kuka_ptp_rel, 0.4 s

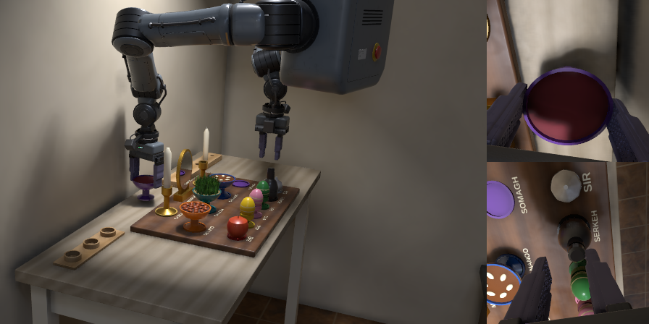R joints 87 16 -118 137 -71 -23 103, 214 -90 160, 0 0 -100, -97 -26 0, 38. L joints 85 23 -123 84 -54 -1 62, 491 163 72, 0 0 -100, 100 -1 0, 83. Torso joints 667. Base. Camera -578 1336 634, 50 -81 -30, -84 -54 7

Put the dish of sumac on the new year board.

R: PTP_REL {A1 4.13, A2 12.85, A3 0.51, A4 -6.65, A5 3.22, A6 6.48, A7 -19.83}
L: PTP_REL {A1 3.17, A2 -8.11, A3 3.11, A4 -3.73, A5 -4.95, A6 4.33, A7 4.70}
L: GRIP(78.0)
SET_torso({t1 1.0})
